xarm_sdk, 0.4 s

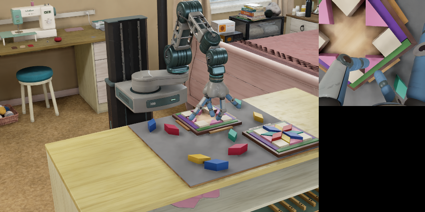R 487 138 65, 0 0 -100, 100 4 0, 21, tips 0 -20 157, 124 0 138, 0 20 157, -124 0 139. Base. Camera 1927 -815 825, -83 40 -38, 44 90 -3
arm.set_servo_cartesian([487.4, 137.6, 64.6, 179.9, 0.2, 92.1])
arm.set_gripper_position(113)
arm.move_thumb(0.0, -20.2, 157.5)
arm.move_index(123.8, 0.0, 138.4)
arm.move_middle(0.0, 20.2, 157.5)
arm.move_ring(-123.6, 0.0, 138.6)
base.move(0.0, 0.0, 0.0)

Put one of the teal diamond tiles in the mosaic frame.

arm.set_servo_cartesian([567.4, 139.4, 70.2, 180.2, 0.0, 117.2])
arm.set_gripper_position(114)
arm.move_thumb(0.0, -20.7, 157.5)
arm.move_index(124.4, 0.0, 138.4)
arm.move_middle(0.0, 20.3, 157.5)
arm.move_ring(-124.0, 0.0, 138.4)
base.move(0.1, 0.0, 0.0)
